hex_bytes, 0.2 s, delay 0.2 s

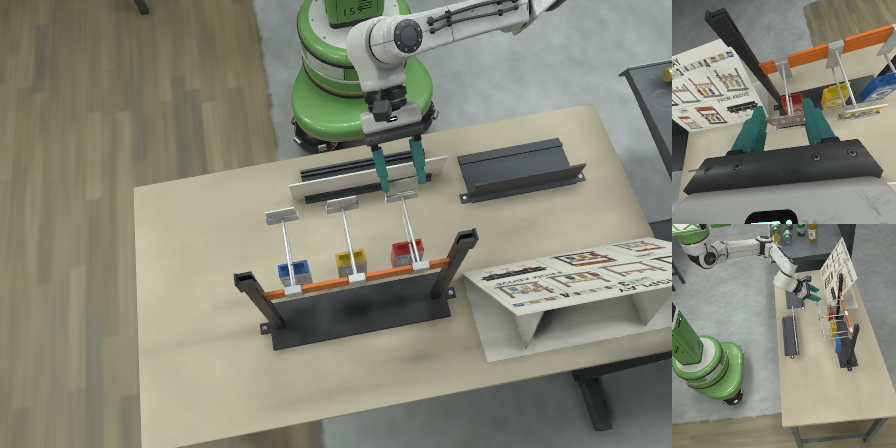R 77 778 400, 21 64 -74, -98 11 -18, 51. Base. Camera 1842, -4 92 38, 100 5 0

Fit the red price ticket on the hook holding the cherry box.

7EB7FC8038008008007B5800800800
